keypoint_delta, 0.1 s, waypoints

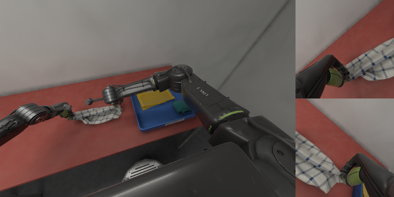R -203 529 373, 0 100 -1, -31 1 95, 0, tips 15 37 124, 21 50 125, 5 50 125, -13 47 121, -28 49 109. L -448 528 290, 0 100 -2, 31 -2 -95, 0, tips 15 -35 125, 21 -49 125, 4 -51 125, -13 -47 121, -28 -49 109. Base. Camera 608, 0 78 62, 100 0 0

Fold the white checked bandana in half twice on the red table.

R511540459498500502498500502t503520492i499489495m500495498l500501500 L510540460500500500500500500t503476491i498512495m500505498r500500500l500499500 B500500500
